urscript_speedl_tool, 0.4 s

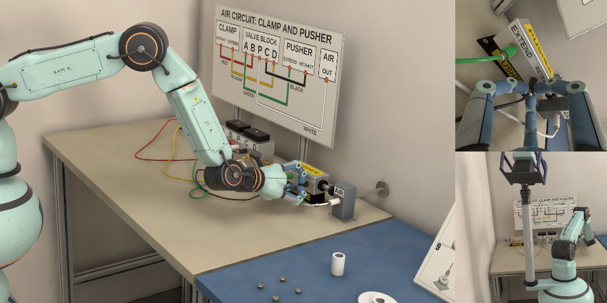R 219 622 1484, 81 29 51, 58 -49 -65, 9, tips 0 -13 132, 11 8 132, -10 4 132. Base. Camera 671, 2 34 94, 100 -4 0

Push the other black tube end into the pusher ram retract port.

speedl(in_tool([-0.005, -0.003, -0.017, 0.00, 0.00, 0.00]), a=5)
rq_move(255)
set_thumb([0.000, 0.004, -0.004])
set_index([-0.005, -0.002, -0.004])
set_middle([0.007, -0.004, -0.006])
set_base([0.000, 0.000, 0.000])
